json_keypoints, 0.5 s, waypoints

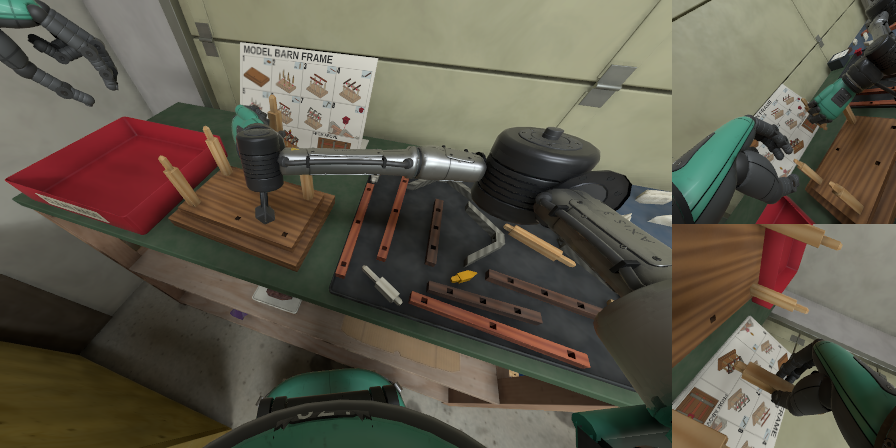R 593 81 184, 85 -42 -33, 44 90 -1, 14, tips 15 36 126, 21 67 128, 4 65 128, -10 40 66, -21 39 59. L 534 319 301, 17 -29 -94, -48 81 -34, 27, tips 15 -26 125, 24 -68 125, 6 -68 126, -10 -40 66, -21 -39 60. Base. Camera 138 -7 441, 62 -6 -79, -8 -100 1
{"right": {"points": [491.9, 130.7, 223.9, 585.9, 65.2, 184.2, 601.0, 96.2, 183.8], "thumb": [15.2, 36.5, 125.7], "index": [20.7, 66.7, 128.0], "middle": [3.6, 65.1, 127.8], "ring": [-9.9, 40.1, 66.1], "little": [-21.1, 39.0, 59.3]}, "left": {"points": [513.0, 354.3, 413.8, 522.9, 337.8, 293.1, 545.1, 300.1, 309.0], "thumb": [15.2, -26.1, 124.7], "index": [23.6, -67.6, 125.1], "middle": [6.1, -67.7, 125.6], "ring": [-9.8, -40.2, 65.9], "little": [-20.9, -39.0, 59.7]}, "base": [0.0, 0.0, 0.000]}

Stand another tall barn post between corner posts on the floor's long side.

{"right": {"points": [468.4, 180.0, 166.1, 570.0, 122.9, 135.7, 578.0, 141.6, 134.2], "thumb": [13.6, 56.2, 118.8], "index": [20.5, 58.4, 126.3], "middle": [4.4, 52.8, 122.9], "ring": [-10.0, 40.2, 65.5], "little": [-21.6, 39.0, 59.2]}, "left": {"points": [512.7, 354.2, 414.4, 522.5, 337.7, 293.6, 544.9, 299.8, 309.7], "thumb": [15.5, -26.1, 124.7], "index": [23.9, -68.4, 125.7], "middle": [6.3, -68.4, 125.4], "little": [-20.6, -39.1, 59.8]}, "base": [0.1, 0.1, 0.000]}
